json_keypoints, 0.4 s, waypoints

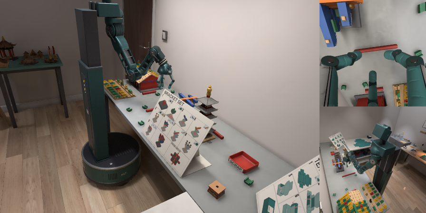R 269 -388 200, 0 -5 -100, -71 70 -3, 53, tips 0 -35 153, 31 18 152, -29 17 153. Base. Camera -503 -1500 729, 50 74 -45, 84 -53 5
{"arm": {"points": [269.9, -382.2, 319.6, 295.4, -413.8, 200.9, 243.4, -362.5, 198.6], "thumb": [0.0, -35.0, 152.8], "index": [30.9, 17.9, 152.3], "middle": [-29.4, 17.0, 152.7]}, "base": [0.0, 0.0, 0.000]}

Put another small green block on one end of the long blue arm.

{"arm": {"points": [154.0, -308.3, 258.3, 172.3, -340.2, 138.7, 133.9, -280.5, 138.0], "thumb": [0.0, -34.0, 152.8], "index": [28.9, 16.9, 152.3], "middle": [-29.4, 17.0, 151.7]}}
